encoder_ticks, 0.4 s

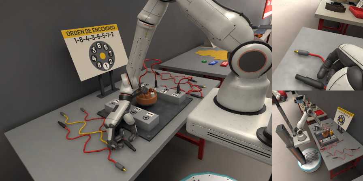R joints -17 42 116 54 56 -129, 398 288 818, -40 9 -91, 19 98 1, 15, tips 24 41 154, 25 92 157, 9 62 105, -14 57 94, -30 55 84. Torso joints 588. Base. Camera -5 645 1328, 61 -67 -43, -76 -64 -7
1858,2528,3371,2657,2689,580,15,24,41,154,25,92,157,9,62,105,-14,57,94,-30,55,84,588,0,0,2048

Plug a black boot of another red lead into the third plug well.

1857,2528,3374,2661,2685,578,11,24,46,154,24,87,156,9,62,106,-14,57,94,-30,55,84,587,0,0,2048
